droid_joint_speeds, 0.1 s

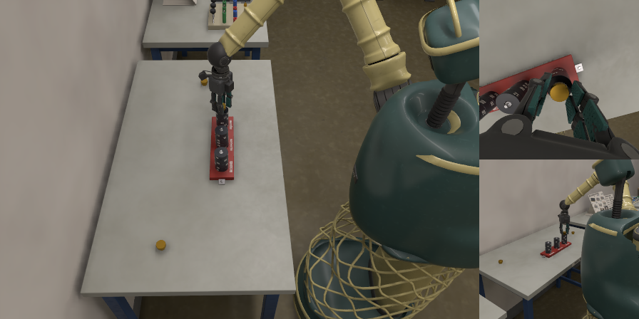R joints 150 33 10 114 -48 -48 60, 663 -343 127, 0 0 -100, -51 -86 0, 38. Torso joints 612. Base. Camera 509 769 1153, 5 -64 -77, -100 -8 1

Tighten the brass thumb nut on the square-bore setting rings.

[-0.10, 0.37, 0.33, 0.00, -0.42, -0.32, -1.78, 0.66, 0.000, 0.000, 0.000, 0.00]
